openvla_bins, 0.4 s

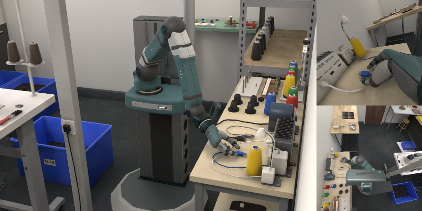R 301 173 1572, 85 52 -5, -33 46 -83, 19, tips 15 23 124, 15 71 126, 7 43 74. Base. Camera 1612, -4 -91 -41

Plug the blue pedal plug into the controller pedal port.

129 133 131 128 127 128 49 128 128 128 128 128 128 128 128 128 128 128 128
